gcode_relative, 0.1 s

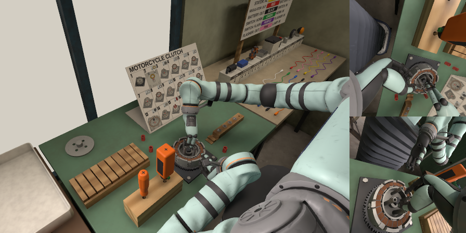R 422 -55 90, 2 1 -100, -71 71 0, 14, tips 12 20 104, 13 57 105, 5 38 53. L 329 -13 116, 89 -39 -23, 19 -15 97, 18, tips 13 -24 104, 20 -54 105, 6 -55 105. Base. Camera 77 412 709, 52 -56 -65, -70 -72 6

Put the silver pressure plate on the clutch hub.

T1 G91 G1 X0.1 Y-0.9 Z2.3 A0.0 B0.0 C0.0 S14.6
T1 M100 (middle) 0.0 1.0 0.1
T2 G91 G1 X0.0 Y0.0 Z0.0 A0.0 B0.0 C0.0 S18.3
